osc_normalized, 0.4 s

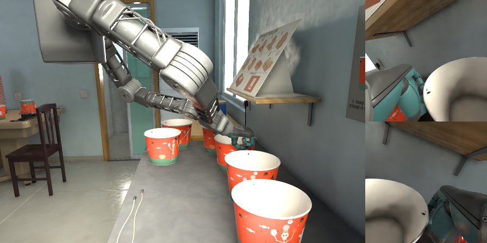R 605 -107 121, 33 16 -93, 93 -23 29, 0, tips 14 39 105, 19 55 108, 7 45 63, -10 43 56. L 603 78 121, 33 -13 -93, -92 -26 -29, 0, tips 13 -39 105, 19 -55 108, 7 -45 62, -10 -43 56. Base. Camera 101 -957 453, 26 94 -21, 96 -27 -2

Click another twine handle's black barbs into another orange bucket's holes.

[0.009, -0.053, 0.008, -0.081, 0.006, 0.083, 1.00, 0.000, 0.000, 0.000, 0.000, 0.000, 0.000, 0.000, 0.000, 0.000, 0.000, 0.000, 0.000, 0.004, 0.055, 0.007, 0.087, 0.014, -0.086, 1.00, 0.000, 0.000, 0.000, 0.000, 0.000, 0.000, 0.000, 0.000, 0.000, 0.000, 0.000, 0.000, 0.000, 0.000, 0.000]
